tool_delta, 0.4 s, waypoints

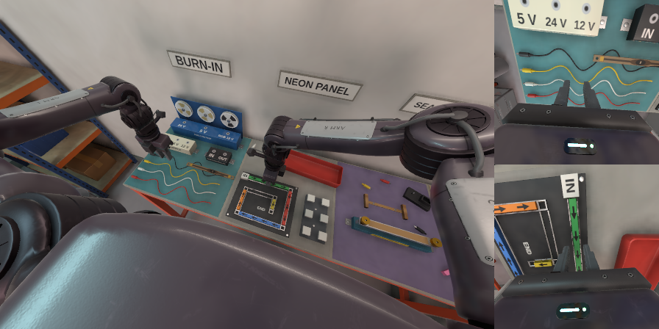R 93 607 314, 0 100 0, 32 0 95, 26. L -334 550 395, 0 100 0, 95 0 -32, 26. Base. Camera 1473, 0 84 54, 100 0 0

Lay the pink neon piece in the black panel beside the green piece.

R471495449500500509504 L500500500 B500500500
